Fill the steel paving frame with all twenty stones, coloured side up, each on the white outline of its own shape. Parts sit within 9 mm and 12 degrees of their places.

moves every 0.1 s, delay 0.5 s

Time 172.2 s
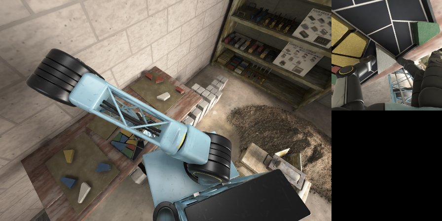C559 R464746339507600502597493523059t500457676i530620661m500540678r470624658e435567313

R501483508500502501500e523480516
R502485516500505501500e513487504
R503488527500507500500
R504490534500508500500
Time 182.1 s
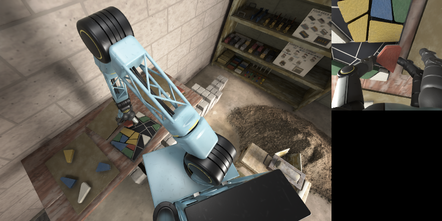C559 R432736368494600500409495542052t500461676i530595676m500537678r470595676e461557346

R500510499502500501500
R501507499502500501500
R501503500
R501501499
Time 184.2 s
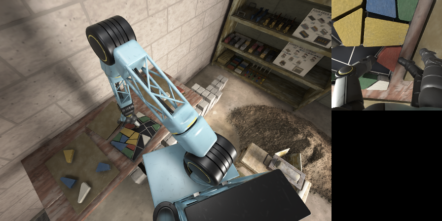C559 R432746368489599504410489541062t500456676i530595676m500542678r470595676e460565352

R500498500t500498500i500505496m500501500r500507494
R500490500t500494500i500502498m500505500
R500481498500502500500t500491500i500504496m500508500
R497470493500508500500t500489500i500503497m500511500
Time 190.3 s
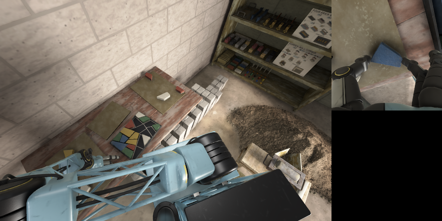C559 R395744284501600501594499535082t500444676i530612666m500550678r470612667e432575240

R513482525500480500500
R519491536500474499500e499484538
R522496543500471499500e497486548
R524499544500471499500e498487556
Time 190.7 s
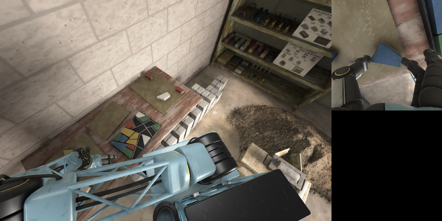C559 R395737285501600501593499537082t500444676i530602672m500550678r470602673e434571239

R523499544500471500500e500488558
R523499542500472500500e503489557
R523499541500472499500e506490557
R523499542500472499500e509492557
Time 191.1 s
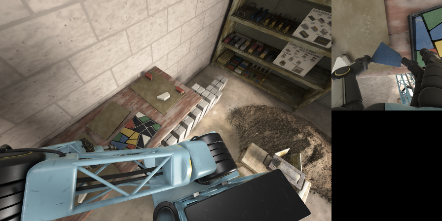C559 R402730297501600501576499565082t500444676i530595676m500550678r470596676e437561249

R523499542499472500500e511493556
R523499542499473500500e514494555
R522498542500473500500e517495554
R522499543500472500500
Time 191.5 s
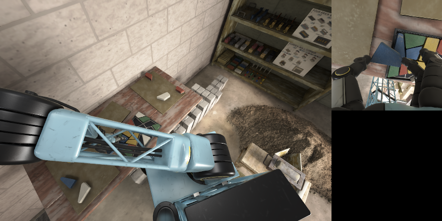C559 R411731316500600502542499591082t500444676i530595676m500550678r470596676e436556274

R523499543500472500500
R524499545500471500500
R525499547500470500500
R525501547500468500500
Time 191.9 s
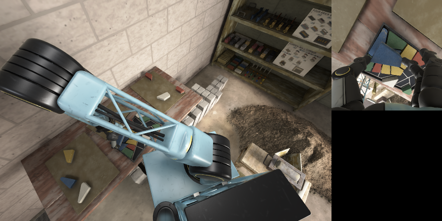C559 R421730334500600501501499600082t500444676i530595676m500550678r470596676e441552299

R525504547500467500500
R522506542500471500500
R517507532500476500500
R511506521500483500500
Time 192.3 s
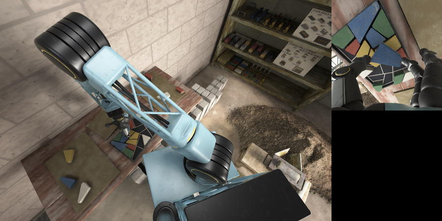C559 R431730354499600502458498591082t500444676i530595676m500550678r470596676e450551322

R506503511500491500500
R503502504500497500500
hold
hold
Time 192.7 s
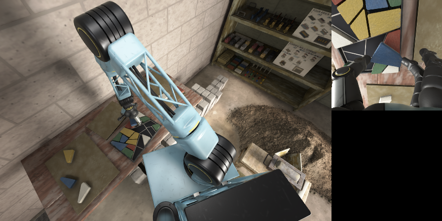C559 R440733372499600501422498562082t500444676i530595676m500550678r470596676e461553342

R500499500500500500500
hold
hold
Ri500510495r500510495
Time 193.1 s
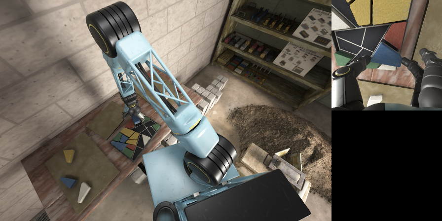C559 R443734377499600501414498552082t500444676i530595676m500550678r470596676e465556349

hold
Ri500510495r500509495
Ri500509494r500509494
Rt500518498i500509494r500509494
Ri500509494r500509494
Ri500509494r500509494
Ri500507495r500509493
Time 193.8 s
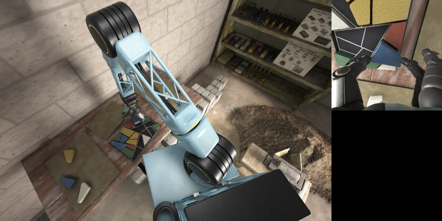C559 R443735377499600501415498552082t500444676i530602672m500550678r470603673e465556349

hold
hold
R500500499500500501500
R500502500499500502500
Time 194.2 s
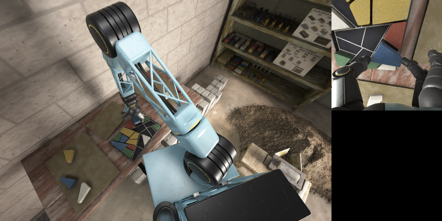C559 R443735377499600501415498552082t500444676i530613666m500550678r470613666e465556349

R500505500499500502500
R500507500
R499510499
R499512499
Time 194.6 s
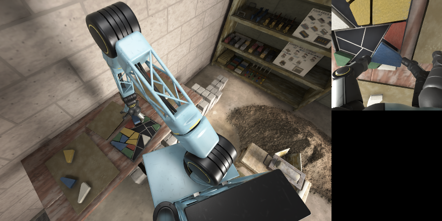C559 R443735377499600501415498552082t500445676i530619661m500550678r470622659e465556349

R500513500501501499500
R500512500
R499509499501500499500
R500507499
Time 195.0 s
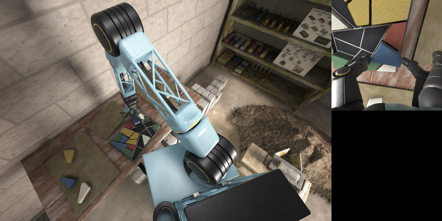C559 R442736377497600500415497552082t500445676i530619661m500550678r470622659e466557352

R500504500
hold
R500499500500500499500
hold
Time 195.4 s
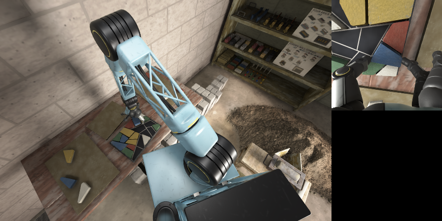C559 R442743377498600501415498553082t500445676i530619661m500550678r470622659e463562353

hold
hold
R501500500t500509500i500502499m500487499r500502499
Rt500499500i500499500m500499500r500499500
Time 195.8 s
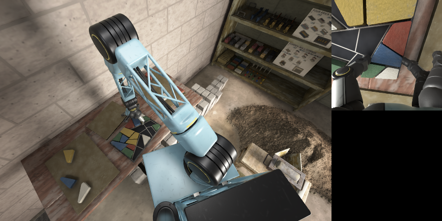C559 R442745377498600501415498552082t500445676i530619661m500550678r470622659e462564353

Ri500499501m500501500r500499501
Rt500499500
hold
Rt500499500m500501500
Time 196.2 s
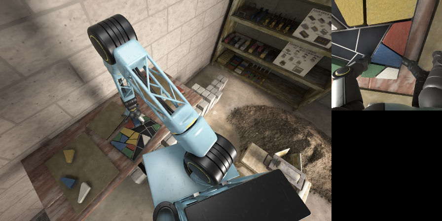C559 R442745377499600501415499552082t500445676i530619661m500550678r470622659e461565352

Rt500496500m500503500
Rt500496500m500504500
Rt500497500i500501499r500500499
Rt500500499i500503498r500502499
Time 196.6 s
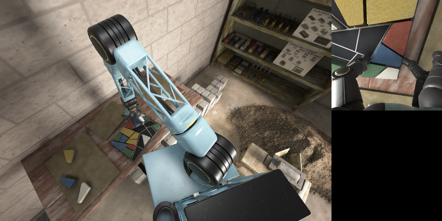C559 R442745377499600501415499552086t500443676i530619661m500552678r470622659e461565353

Rt500501500i500504497
Rt500501500i500503497r500502498
Rr500501499
hold
hold
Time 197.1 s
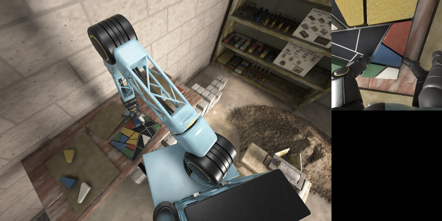C559 R442745377499600501415499552093t500439676i530620661m500556678r470621659e461565353

R500491500t500501500i500501499
R500480502500501500500
R501470509500506501500
R503467518499513501500
R505472534497522502500
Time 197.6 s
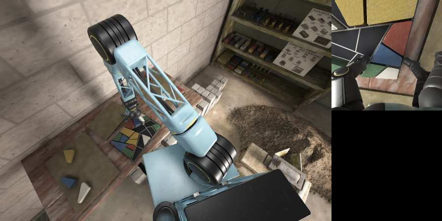C559 R442745377499600501415499552093t500440676i530624658m500556678r470624657e461565353

R506482548496529503500
R508492557497533504500e519506523
R509498560498534505500e515512524
R508500560498533505500e514515524
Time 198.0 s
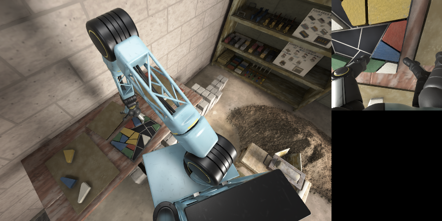C559 R442739378499600501416498554092t500441676i530624657m500556678r470625657e464558350

R509500561499533505500
R509501560500533505500
R508500559501533505500
R508500559502533505500
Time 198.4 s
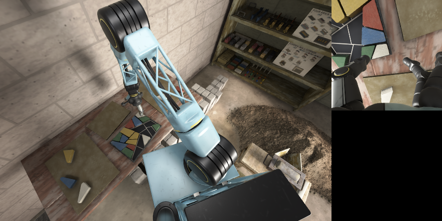C559 R444729397495600498446498584092t500441676i530624657m500556678r470625657e472555355

R508500559502533505500
R509501559503533505500
R508500559504533505500
R507500558505533504500
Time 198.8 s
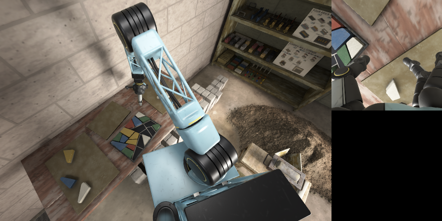C559 R448729423487599500493499600092t500441676i530624657m500556678r470625657e477563365

R507500558505533504500
R506501559505533503500
R507502559506533503500
R505505554506531502500
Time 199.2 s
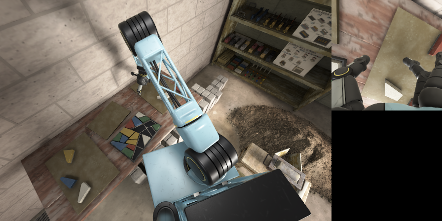C559 R451729449483598509542499591092t500441676i530624657m500556678r470625657e478572371

R505507549506529501500
R503510540506525500500
R502510532505521500500
R501508520504514500500
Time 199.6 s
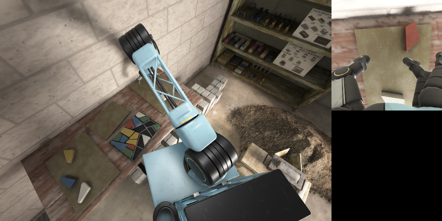C559 R454729475485596522581499559092t500441676i530624657m500556678r470625657e473585375

R501506509503507500500
R501503503
R500501501
hold
